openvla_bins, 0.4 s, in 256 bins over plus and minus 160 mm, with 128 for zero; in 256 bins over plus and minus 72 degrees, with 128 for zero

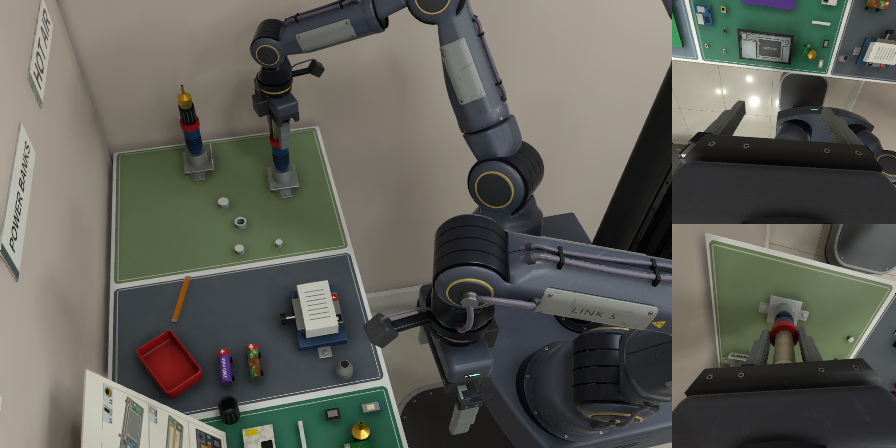R -117 -182 1403, 0 66 75, 47 66 -58, 39. L 127 183 803, 0 66 75, -21 -73 65, 110. Base. Camera 1059, 0 -66 -75

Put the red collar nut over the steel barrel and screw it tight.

128 128 128 128 149 151 77 128 128 128 128 128 128 255 128 128 128
